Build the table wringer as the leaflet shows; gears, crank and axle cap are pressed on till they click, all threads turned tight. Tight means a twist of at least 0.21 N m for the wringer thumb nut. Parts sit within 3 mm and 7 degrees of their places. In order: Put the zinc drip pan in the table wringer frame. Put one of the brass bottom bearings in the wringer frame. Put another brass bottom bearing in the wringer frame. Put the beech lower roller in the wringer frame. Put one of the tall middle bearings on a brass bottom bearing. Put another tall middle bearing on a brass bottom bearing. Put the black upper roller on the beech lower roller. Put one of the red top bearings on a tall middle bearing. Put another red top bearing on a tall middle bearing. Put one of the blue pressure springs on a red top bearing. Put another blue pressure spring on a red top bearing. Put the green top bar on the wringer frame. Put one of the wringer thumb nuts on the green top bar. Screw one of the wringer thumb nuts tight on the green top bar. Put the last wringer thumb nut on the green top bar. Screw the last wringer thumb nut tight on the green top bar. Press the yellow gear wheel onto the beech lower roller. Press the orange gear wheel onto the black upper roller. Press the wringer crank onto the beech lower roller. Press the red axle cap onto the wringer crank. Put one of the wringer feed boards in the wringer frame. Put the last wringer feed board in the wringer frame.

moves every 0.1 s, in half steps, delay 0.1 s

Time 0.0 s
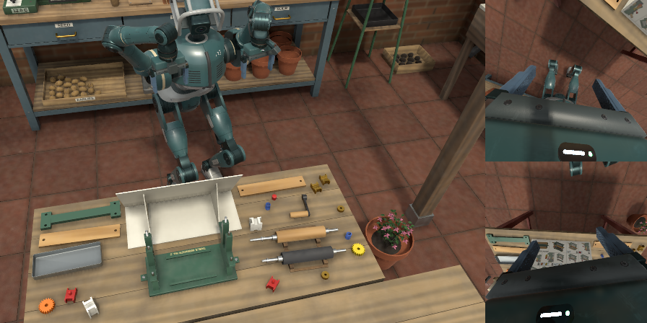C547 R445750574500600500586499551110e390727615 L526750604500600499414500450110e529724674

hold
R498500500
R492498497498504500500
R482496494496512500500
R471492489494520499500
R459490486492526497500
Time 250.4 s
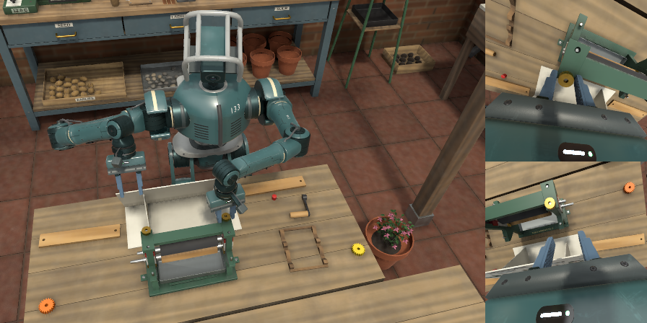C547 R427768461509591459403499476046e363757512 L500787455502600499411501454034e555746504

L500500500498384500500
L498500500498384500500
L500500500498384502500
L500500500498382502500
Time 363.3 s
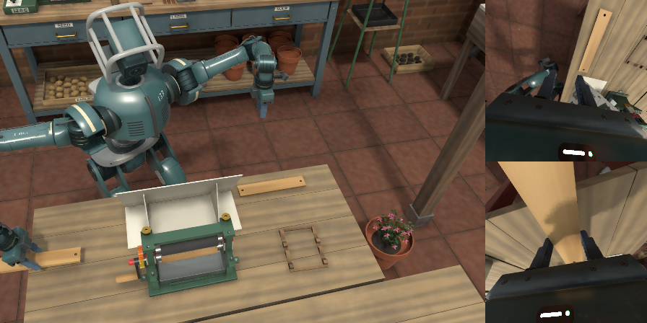C547 R345831438540591509479499598053e299760502 L528768565501600500525500403038e524742634

B485474501
B489481500
B494490500
hold
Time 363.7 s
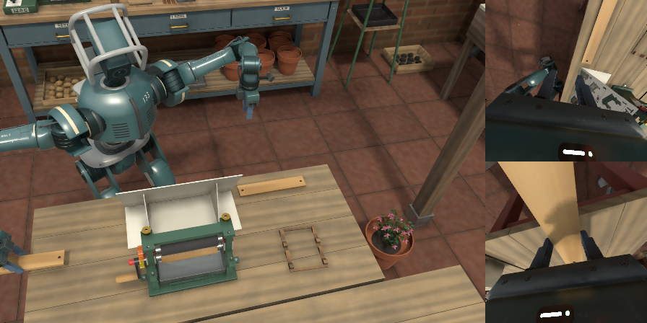C547 R333831435540591509479499598053e287760499 L517768562501600500525500403038e512742631

hold
hold
hold
hold
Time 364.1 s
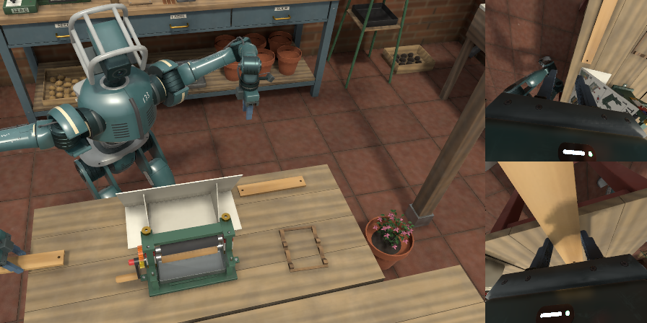C547 R334831435540591509479500598053e286760498 L517768562501600500525500403038e511742631

hold
R519490492
R540480482
R567468470502498500500
R584458462
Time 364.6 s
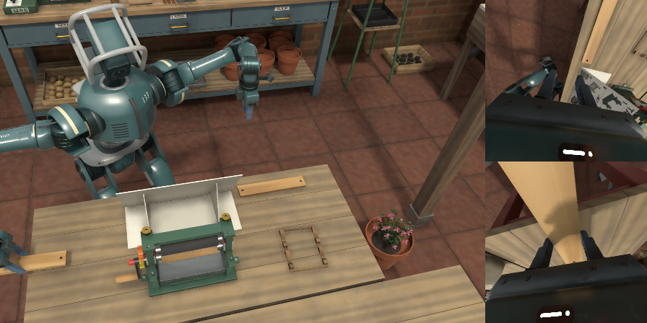C547 R337829433540591509479499598053e287760496 L517768562501600500525500403038e511742631

R599452455502500500500e535512429
R605450452502500500500e543516424
R607448450
R607448450502498500500
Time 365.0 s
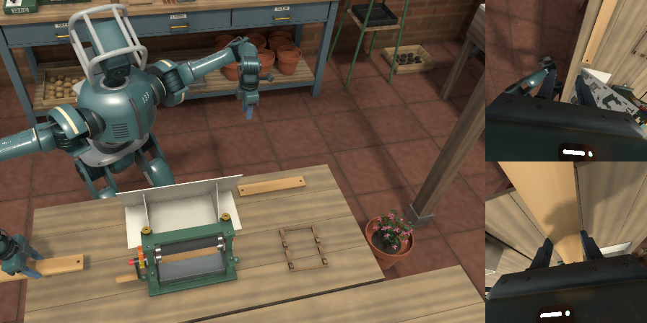C547 R357819424539591511478498598053e294762482 L517768562501600500525500403038e511742631

R607448452
R609448452502500500500
R609448452
R611452456502500500500
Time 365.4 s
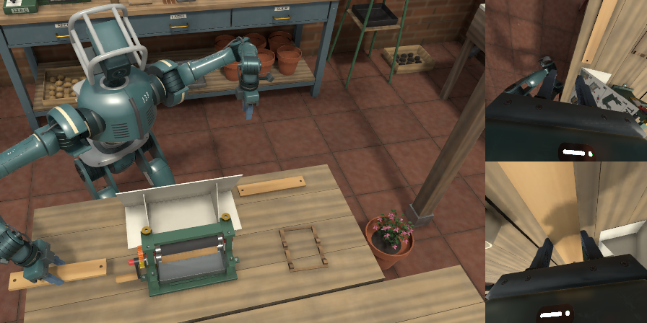C547 R380809414539591513477496597053e309764464 L517768562501600500525500403038e511742631

R616458467502498500500e600490441 Le500500500
R621466477
R624474488
R625482498502500500500
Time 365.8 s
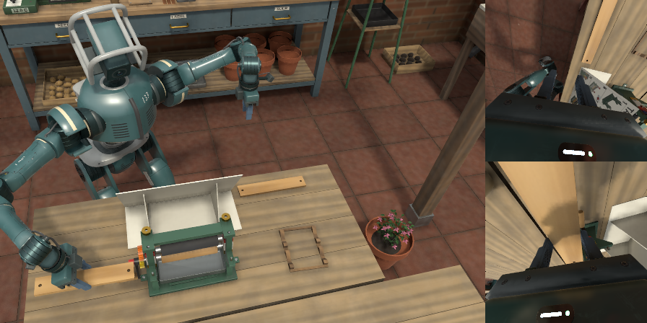C547 R404800407538591515476494597053e331762452 L517768562501600500525500403038e511742631

R628488508
R627496516502498500500
R627498520
R626498522502500500500
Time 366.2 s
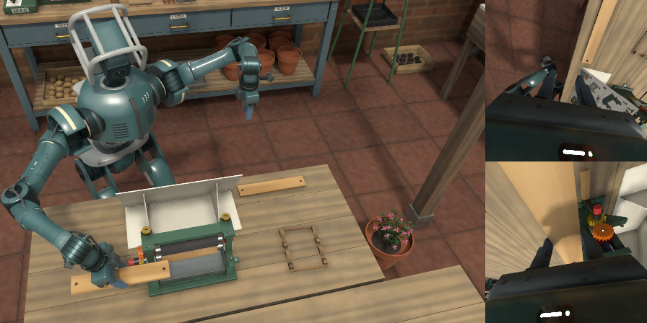C547 R431797408538591516476493597053e353761446 L517768562501600500525500403038e511742631

R626498522502500498500
R624500522
R613500521500498500500
R601500520502500500500
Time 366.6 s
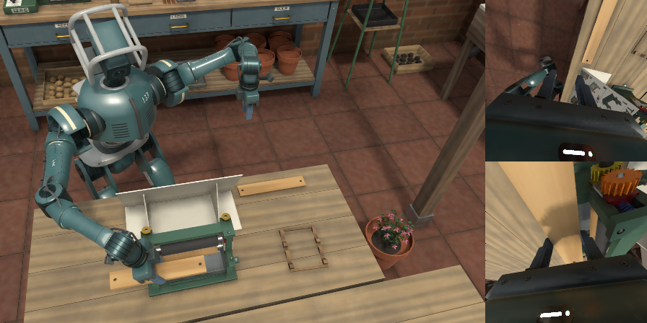C547 R458797413538591518475491596053e378759448 L517768562501600500525500403038e511742631

R584508526502500500500
R560526542
R534536547
R510536541
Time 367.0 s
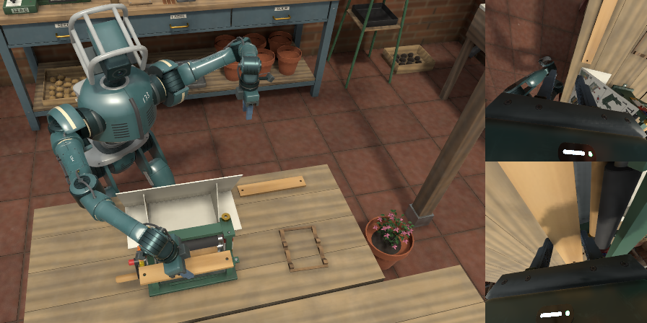C547 R476799420537591519475490596053e397759455 L517768562501600500525500403038e511742631

R497524530
R494512516
hold
hold
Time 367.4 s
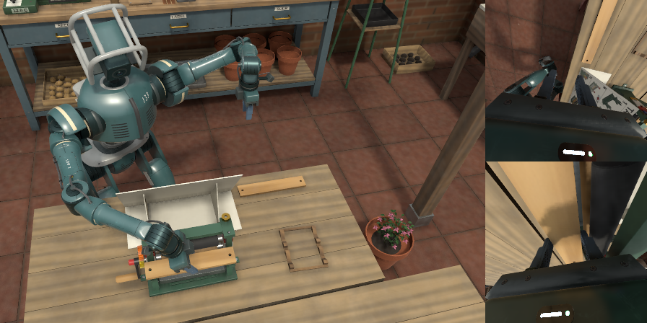C547 R477805426537591519475490596053e391763452 L517768562501600500525500403038e511742631

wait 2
R502500500
R504504500
R506508501
R506510501500500502500
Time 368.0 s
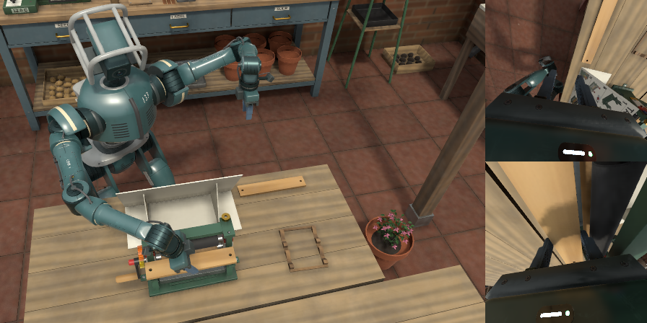C547 R477806426537591519475490596053e391763453 L517768562501600500525500403038e511742631

R504510502
R502510502
R500512500
R500512498
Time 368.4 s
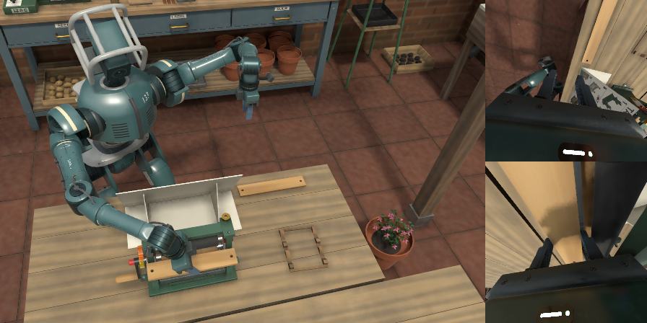C547 R478808426536591519475490596053e393764453 L517768562501600500525500403038e511742631

R500510498
R500510500
R500510500
R500512500
